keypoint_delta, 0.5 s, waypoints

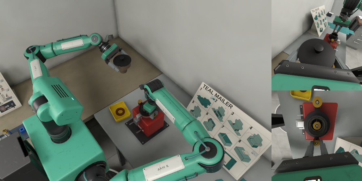R 46 966 656, 0 100 -1, 67 0 74, 21. L -117 877 958, 72 50 -48, -55 0 -83, 103. Base. Camera 1142, -4 76 65, 100 5 0

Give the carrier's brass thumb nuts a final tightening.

R498499503509500536493499464 L501500500501502505497502497 B500500500
